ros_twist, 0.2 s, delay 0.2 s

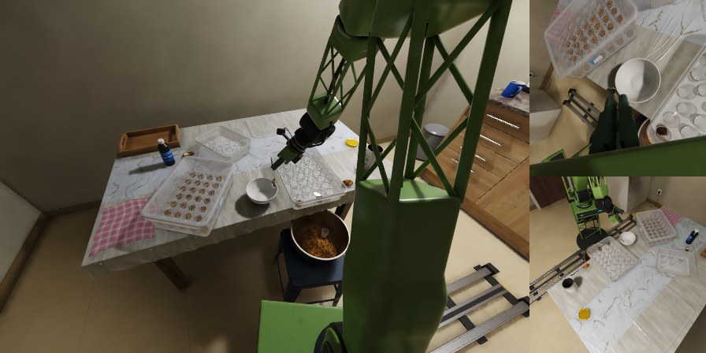R 614 214 232, 2 57 -82, 90 -37 -23, 7. Base. Camera 22 201 762, 71 5 -70, 8 -100 0

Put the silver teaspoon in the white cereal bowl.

twist: {linear: {x: 0.000, y: 0.000, z: 0.000}, angular: {x: 0.00, y: 0.00, z: 0.00}}
gripper: {position: 0.000}
cmd_vel: {linear: {x: 0.000, y: 0.000}, angular: {z: 0.31}}
